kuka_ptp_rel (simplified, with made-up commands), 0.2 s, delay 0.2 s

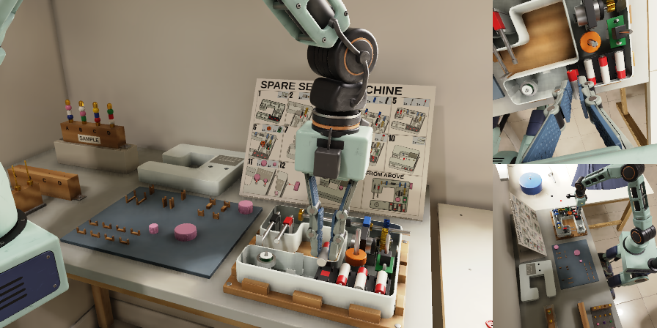R joints 58 35 21 105 -17 45 -43, 391 -317 104, -2 1 -100, 26 -97 -2, 13. Torso joints 360. Base. Camera -104 -544 449, 74 56 -37, 60 -80 -2

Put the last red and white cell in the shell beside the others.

PTP_REL {A1 -0.25, A2 0.58, A3 -0.26, A4 -0.02, A5 -0.22, A6 -0.55, A7 0.19}
GRIP(0.2)
